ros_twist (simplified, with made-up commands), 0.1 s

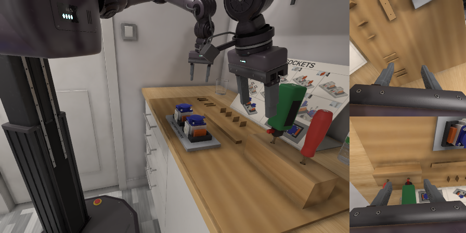R 621 -82 193, 30 17 -94, -50 87 0, 70. L 463 354 152, 0 9 -100, -100 2 0, 60. Base. Camera 512 -476 317, -17 90 -41, 98 21 5

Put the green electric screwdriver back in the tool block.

right_twist: {linear: {x: 0.000, y: 0.000, z: 0.000}, angular: {x: 0.00, y: 0.00, z: 0.00}}
right_gripper: {position: 0.070}
left_twist: {linear: {x: 0.000, y: 0.000, z: 0.000}, angular: {x: 0.00, y: 0.00, z: 0.00}}
left_gripper: {position: 0.060}
cmd_vel: {linear: {x: 0.000, y: 0.000}, angular: {z: 0.00}}
